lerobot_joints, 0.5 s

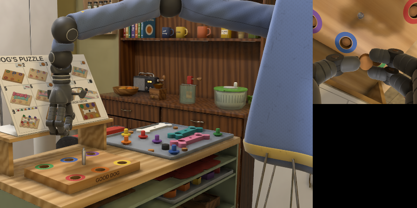R joints 105 -7 -113 74 -71 20 55, 789 244 1023, 0 -1 -100, -44 90 0, 11, tips 0 -19 158, 15 16 160, -15 15 160. Torso joints 766. Base. Camera -244 1116 1338, 58 -80 -15, -81 -59 1
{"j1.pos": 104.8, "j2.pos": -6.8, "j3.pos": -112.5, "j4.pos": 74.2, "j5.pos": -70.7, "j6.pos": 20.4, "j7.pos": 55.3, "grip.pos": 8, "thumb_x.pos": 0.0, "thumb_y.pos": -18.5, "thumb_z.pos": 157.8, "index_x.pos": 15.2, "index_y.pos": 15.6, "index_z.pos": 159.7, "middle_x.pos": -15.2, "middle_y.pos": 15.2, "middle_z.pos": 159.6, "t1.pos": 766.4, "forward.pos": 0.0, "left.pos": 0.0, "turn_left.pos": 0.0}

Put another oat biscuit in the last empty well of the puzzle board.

{"j1.pos": 98.4, "j2.pos": -14.6, "j3.pos": -115.1, "j4.pos": 59.5, "j5.pos": -70.3, "j6.pos": 20.3, "j7.pos": 56.7, "grip.pos": 0, "thumb_x.pos": 0.0, "thumb_y.pos": -15.5, "thumb_z.pos": 156.6, "index_x.pos": 15.2, "index_y.pos": 12.9, "index_z.pos": 158.6, "middle_x.pos": -15.2, "middle_y.pos": 13.1, "middle_z.pos": 158.4, "t1.pos": 766.4, "forward.pos": 0.1, "left.pos": 0.0, "turn_left.pos": 0.0}
